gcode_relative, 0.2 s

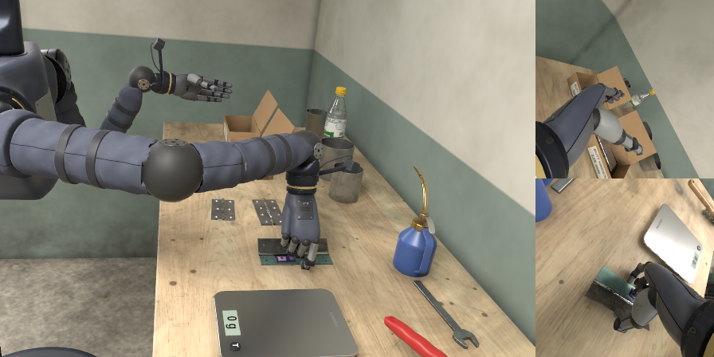R 640 -204 14, 0 37 -93, 0 -93 -37, 38, tips 15 10 114, 15 81 112, 6 44 68, -10 41 60, -22 40 55. L 512 353 207, 90 -44 -5, -42 -89 18, 96, tips 15 12 123, 21 -106 124, 4 -106 125, -13 -107 122, -28 -104 102. Camera 364 -1060 572, 20 89 -41, 98 -17 10

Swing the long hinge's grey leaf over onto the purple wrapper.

T1 G91 G1 X0.0 Y-2.8 Z3.3 A5.6 B0.0 C0.0 S21.4
T1 M100 (middle) 0.0 0.0 -1.2
T1 M100 (little) -0.1 0.0 -1.2
T2 G91 G1 X-0.1 Y0.1 Z0.0
